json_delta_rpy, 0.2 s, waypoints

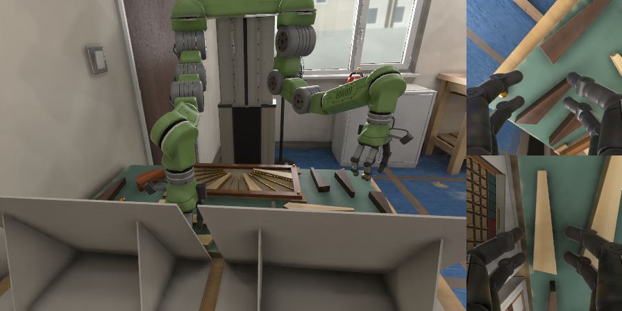R 676 -78 47, 0 0 -100, -100 0 0, 49, tips 19 -32 147, 18 33 147, -18 33 147, -18 -33 147. L 414 408 95, 0 0 -100, 69 -72 0, 53, tips 18 35 146, 18 -34 146, -18 -34 146, -18 34 147. Base. Camera 1154 113 472, -90 -14 -41, -13 99 -4

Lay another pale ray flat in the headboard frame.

{"right": {"position": {"x": 0.3, "y": 0.3, "z": -10.9}, "grip": 0.28, "thumb": {"thumb_x": 0.0, "thumb_y": 9.0, "thumb_z": 0.0}, "index": {"index_x": 0.0, "index_y": -9.0, "index_z": 0.0}, "middle": {"middle_x": 0.0, "middle_y": -8.5, "middle_z": 0.0}, "ring": {"ring_x": 0.0, "ring_y": 8.5, "ring_z": 0.0}}, "left": {"position": {"x": -0.1, "y": 0.2, "z": 0.0}, "thumb": {"thumb_x": 0.0, "thumb_y": 0.1, "thumb_z": 0.0}, "index": {"index_x": 0.0, "index_y": -0.5, "index_z": 0.4}, "middle": {"middle_x": 0.0, "middle_y": -0.5, "middle_z": 0.4}, "ring": {"ring_x": 0.0, "ring_y": 0.2, "ring_z": 0.2}}, "base": {"forward": -0.1, "left": 0.1, "turn_left": 0.0}}
